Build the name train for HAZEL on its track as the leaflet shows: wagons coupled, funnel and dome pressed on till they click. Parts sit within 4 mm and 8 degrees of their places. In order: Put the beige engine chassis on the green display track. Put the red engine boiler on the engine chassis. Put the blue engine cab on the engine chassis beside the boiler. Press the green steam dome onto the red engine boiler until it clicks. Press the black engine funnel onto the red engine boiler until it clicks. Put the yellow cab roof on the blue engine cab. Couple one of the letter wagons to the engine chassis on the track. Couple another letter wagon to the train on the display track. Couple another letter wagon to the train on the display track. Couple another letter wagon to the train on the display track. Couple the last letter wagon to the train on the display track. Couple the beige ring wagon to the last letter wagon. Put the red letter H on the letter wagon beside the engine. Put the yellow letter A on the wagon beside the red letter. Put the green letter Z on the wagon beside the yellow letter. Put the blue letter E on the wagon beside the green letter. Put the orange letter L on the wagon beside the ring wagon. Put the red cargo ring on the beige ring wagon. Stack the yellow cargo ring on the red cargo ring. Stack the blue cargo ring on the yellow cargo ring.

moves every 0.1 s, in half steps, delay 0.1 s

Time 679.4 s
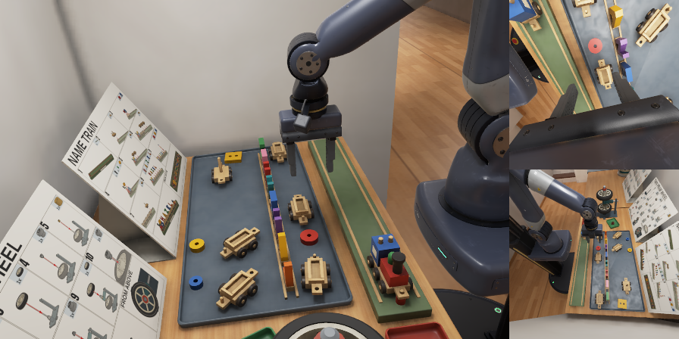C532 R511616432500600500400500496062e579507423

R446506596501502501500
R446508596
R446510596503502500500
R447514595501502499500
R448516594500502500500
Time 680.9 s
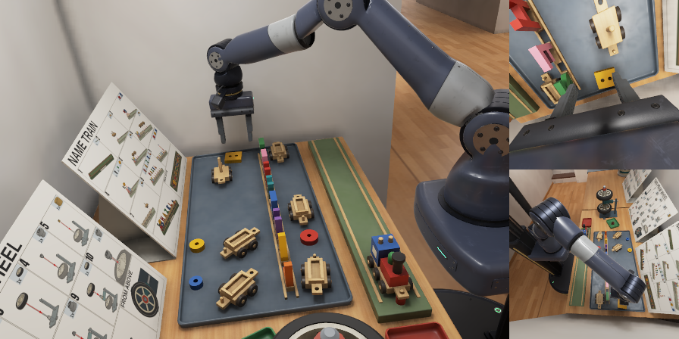C532 R470636505501600499400501502062e536545462

R481558532
R491542514
R500520503
hold
hold
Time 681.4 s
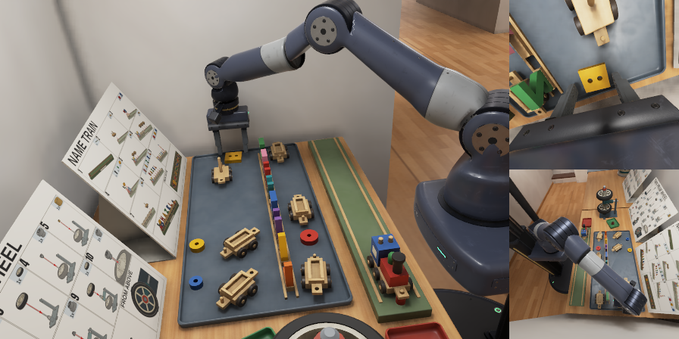C532 R468646509500600500400500502062e532554466

hold
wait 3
R502496496
hold
hold
hold
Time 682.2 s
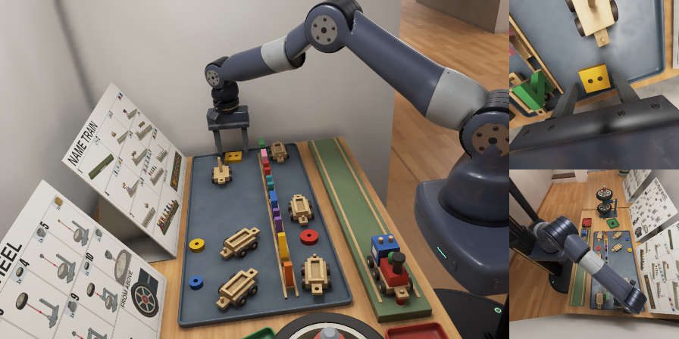C532 R468646509500600500400500502062e532553465

R500510500
R500522500500502500500
R500524500
R500518500
R501510499
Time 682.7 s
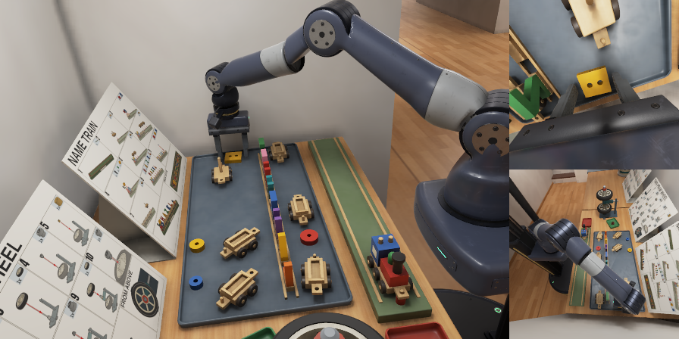C532 R467650509500600500400500503062e531556466

R501502499
hold
R501498499500500500475
hold
hold
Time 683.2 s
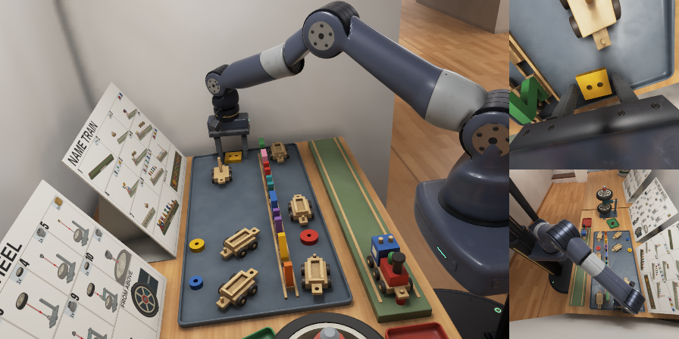C532 R467651509500600500400500503051e531556466

hold
hold
hold
R503494500
R501474499
R506450494
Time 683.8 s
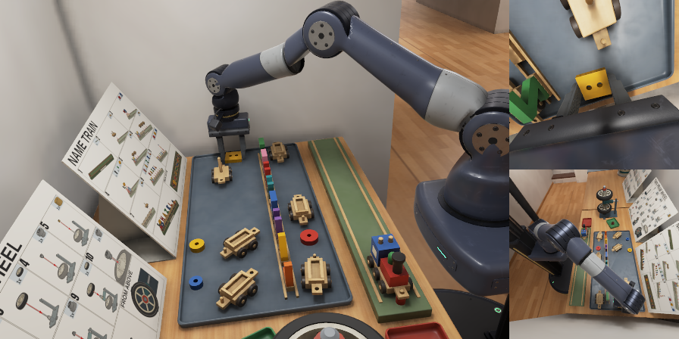C532 R467649509500600500400500503047e532555466

R516428476
R531420454500498500500
R542424434
R551440420500498500500
R556454411499496499500
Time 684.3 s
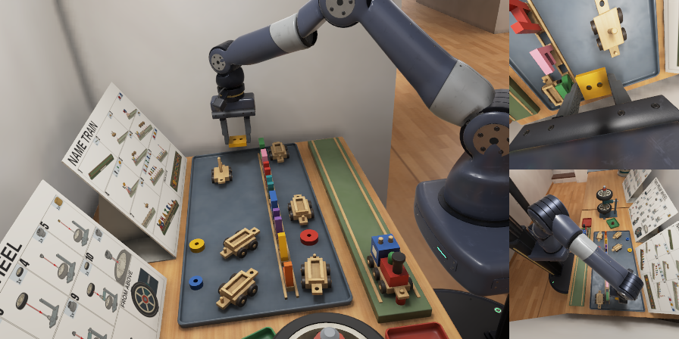C532 R476631496500600500400499502047e541535456

R559462408
R559472408499498499500
R561478405500498500500
R561482405500496500500
R561484405
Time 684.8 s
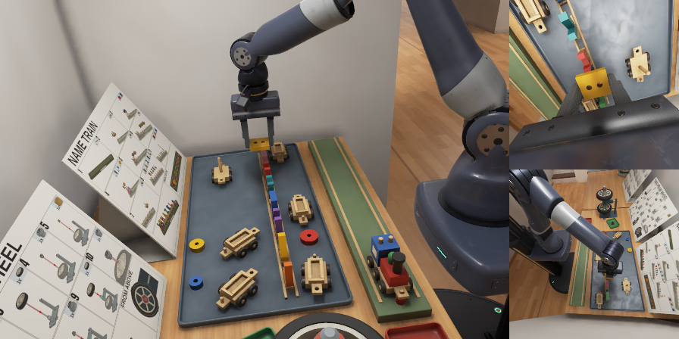C532 R491623470500600501400500499047e556518440

R560488407499498499500
R560490404499498499500
R560494404499496499500
R560496407
R561498405
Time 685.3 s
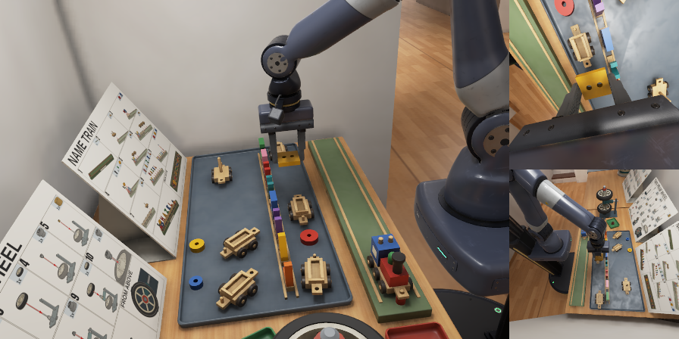C532 R509621442500600501400500496047e572510428

R559498405499498501500
R559500405497496500500
R559502405
R560504407499498499500
R560506404499496499500
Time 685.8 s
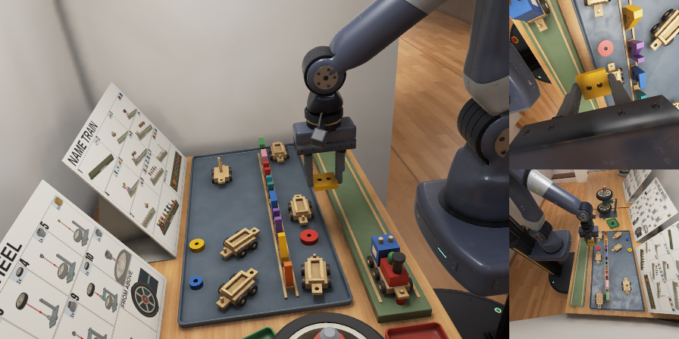C532 R524622419500600501400500494047e586506420

R560508404
R559510405497498500500
R556512411497498500500
R550514416
R538514436
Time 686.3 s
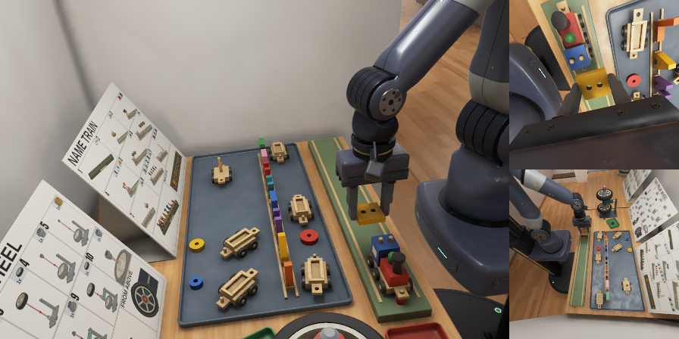C532 R539625395500600501400500492047e593505418

R523514461
R512508480
R502502493
hold
R499500501
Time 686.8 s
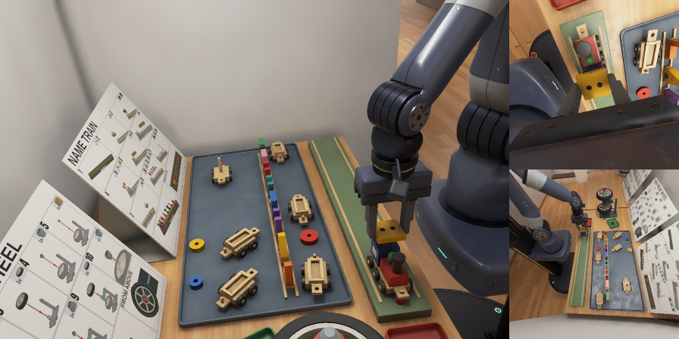C532 R542627389500600500400500492047e592505417

hold
hold
R499500501
R498502504
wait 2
R500498500
hold
R500500500
R500504500
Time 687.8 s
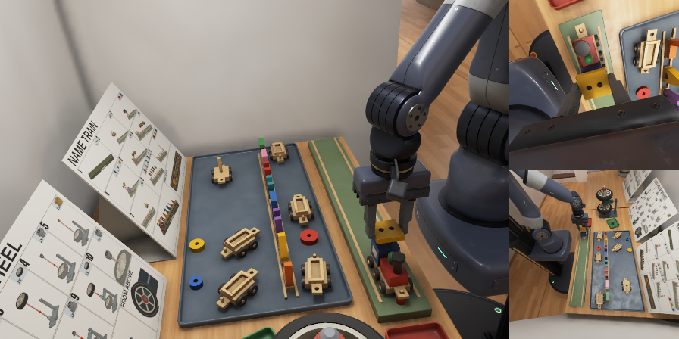C532 R542627389500600500400500492047e592505417

R501506499
R501508499
R501510501
R500512503
R499510501
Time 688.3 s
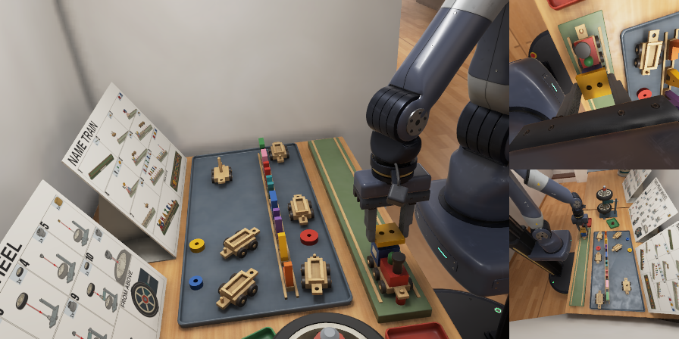C532 R542629389500600500400500492047e589506415

R500510500
R500508500
hold
hold
hold
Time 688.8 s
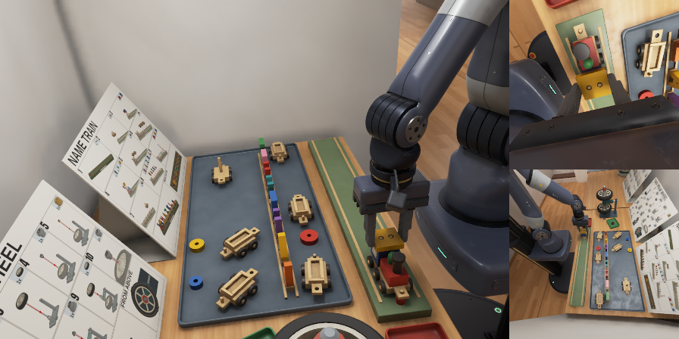C532 R542631389500600500400500492047e588506414

R501500501500500500510
hold
hold
hold
R499486501
R496464501
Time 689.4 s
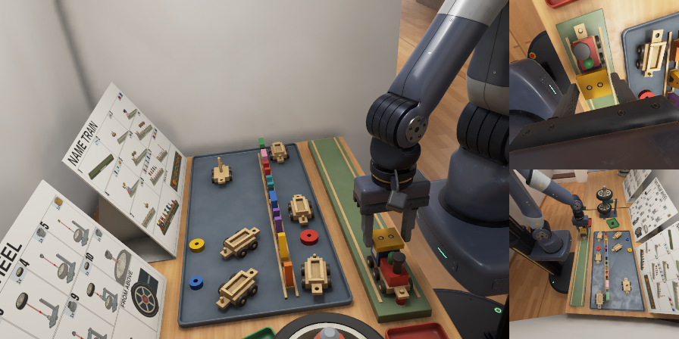C532 R542630389500600500400500492057e589506415

R472456499500504500485
R435462493500510500500
R408488491500512500500
R400518491500512500500
R403544491500512500500
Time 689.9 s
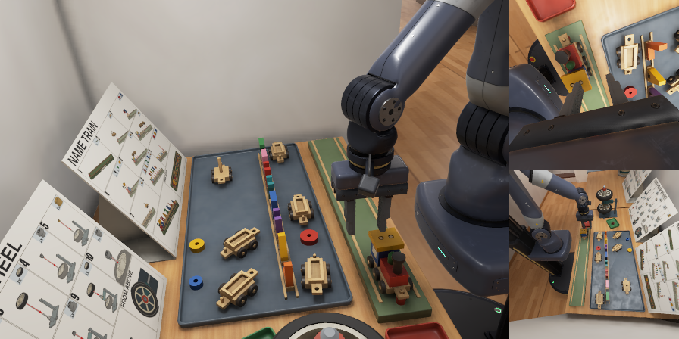C532 R524625387501600500400501500042e580508412

R417560491500512500500
R441562493501510501500
R468550498500506503500
R489532500
R499514501
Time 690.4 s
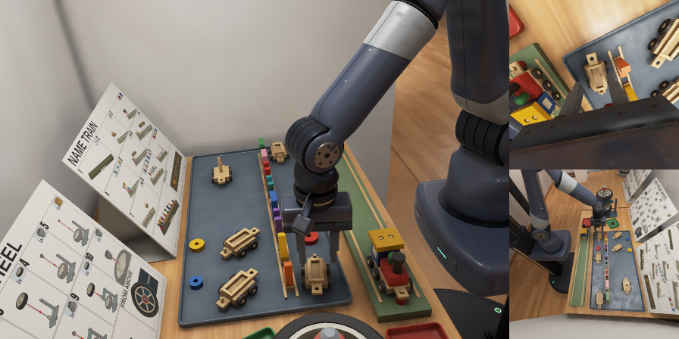C532 R511638386501600500400501507042e561515406

hold
hold
hold
hold
R501512504500502500500
R501526507
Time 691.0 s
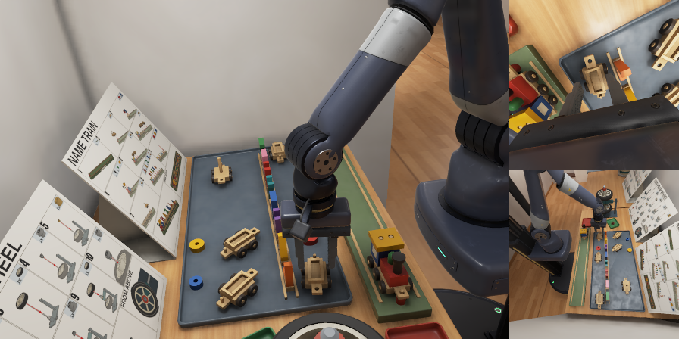C532 R511641386500600500400500508042e560515405

R500528506500502500500
R500522503
R500512503
hold
hold
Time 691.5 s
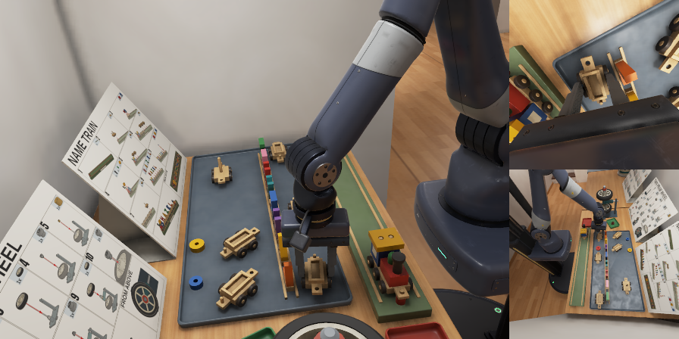C532 R511645387500600500400500508042e557517404

R501500501500500500475
hold
hold
hold
hold
hold
